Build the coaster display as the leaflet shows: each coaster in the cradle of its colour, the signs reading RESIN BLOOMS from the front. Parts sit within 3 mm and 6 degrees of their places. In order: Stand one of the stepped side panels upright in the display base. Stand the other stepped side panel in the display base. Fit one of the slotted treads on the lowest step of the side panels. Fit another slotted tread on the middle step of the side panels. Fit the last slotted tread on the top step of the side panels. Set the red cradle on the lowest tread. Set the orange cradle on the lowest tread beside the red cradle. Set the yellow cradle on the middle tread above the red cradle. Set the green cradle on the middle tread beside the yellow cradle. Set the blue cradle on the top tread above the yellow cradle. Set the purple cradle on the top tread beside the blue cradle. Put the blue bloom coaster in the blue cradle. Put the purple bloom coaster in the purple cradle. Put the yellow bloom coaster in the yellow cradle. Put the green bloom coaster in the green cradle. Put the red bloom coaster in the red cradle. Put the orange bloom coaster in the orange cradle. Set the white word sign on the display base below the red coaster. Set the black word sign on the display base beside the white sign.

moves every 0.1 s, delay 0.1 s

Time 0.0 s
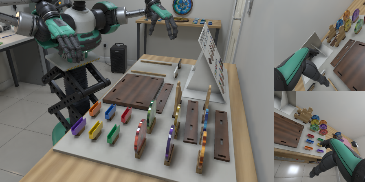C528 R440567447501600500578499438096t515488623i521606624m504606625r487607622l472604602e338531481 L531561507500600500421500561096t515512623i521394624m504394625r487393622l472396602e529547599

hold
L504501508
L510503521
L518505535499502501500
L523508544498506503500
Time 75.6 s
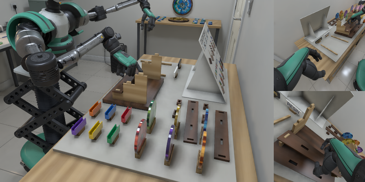C528 R495606483499600499594501467032t516515609i516578609m507545563r490542556l478542551e424570422 L519579629474592472428500569040t515481625i523426625m506426625r490460566l478461559e437561661

R510463461498504501500m500500506r500499504l501499504e489482492
R510465459498504501500m499500506r500500503
R511466457497504501500r500500502l501499503
R511468456497505501500m500499503r500500502
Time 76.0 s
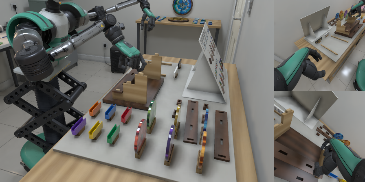C528 R498591468497600497593502463032t516514609i516579609m507544571r490540562l479540555e419564419 L519579629474592472428500569040t515481625i523426625m506426625r490460566l478461559e437561661

R511472454497505501500r500500502l500499503
R511475453497505501500r500500502l500500502
R512480451497505501500r500500502
R512484449497505501500r500500502
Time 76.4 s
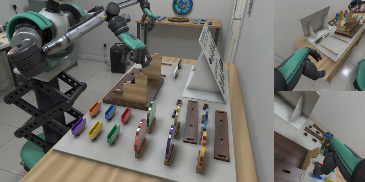C528 R502579449495600493590502457032t516514609i516579609m506543574r490540564l479539559e416560417 L519579629474592472428500569040t515481625i523426625m506426625r490460566l478461559e437561661

R513491448497505501500e495494498
R513496447497505501500
R513502447497505501500
R513508448497504500500
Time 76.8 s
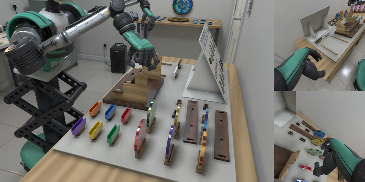C528 R506575430492599491587502451032t516514609i516579609m507543574r490540566l479539559e415558417 L519579629474593472428500569040t515481625i523426625m506426625r490460566l478461559e437561661

R513511449497504500500
R512512450497504501500
R510510457498503500500
R508508466
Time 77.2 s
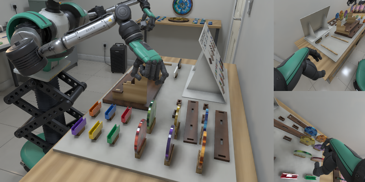C528 R511578406490599488584502445032t516514609i516579609m507543574r490540566l479539559e416559417 L519579629474593472428500569040t515481625i523426625m506426625r490460566l478461559e437561661

R505504481
R502502494499500500500
hold
hold
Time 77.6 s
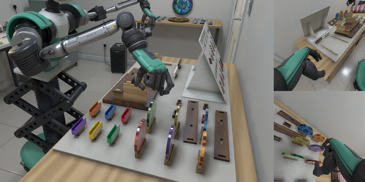C528 R513580396490599488583502444032t516514609i516579609m507543574r490540566l479539559e417560418 L519579629474593472428500569040t515481625i523426625m506426625r490460566l478461559e437561661

hold
hold
B501498504
B503494516
B506487534
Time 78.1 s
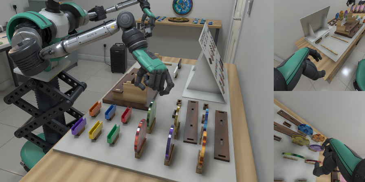C528 R513580397490599487583501444032t516514609i516579609m507543574r490540566l479539559e418560418 L519579629474592472428500569040t515481625i523426625m506426625r490460566l478461559e437561661

B508480551
B511475562
B512473568
B513474569
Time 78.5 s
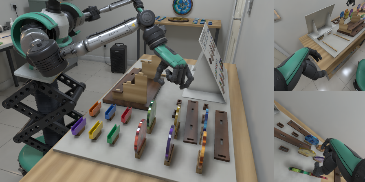C528 R533580408491599486590501456032t516514609i516579609m507543574r490540566l479539559e435560416 L508579639478592469419500559040t515481625i523426625m506426625r490460566l478461559e423561660

B511476564
B510480553
B506486538
B503493520
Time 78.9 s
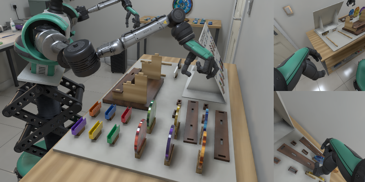C528 R559581428494599484596502472032t516514609i516579609m507543574r490540566l479539559e461560418 L492579651484592466410500543040t515481625i523426625m506426625r490460566l478461559e405561655

hold
hold
hold
hold
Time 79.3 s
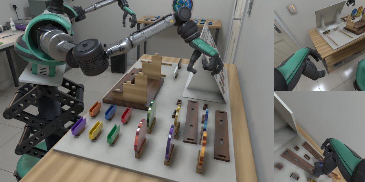C528 R563580432494599484597502476032t516514609i516579609m507543574r490540566l479539559e466560419 L489579653485593465408500540040t515481625i523426625m506426625r490460566l478461559e401561654

hold
hold
hold
R505508491
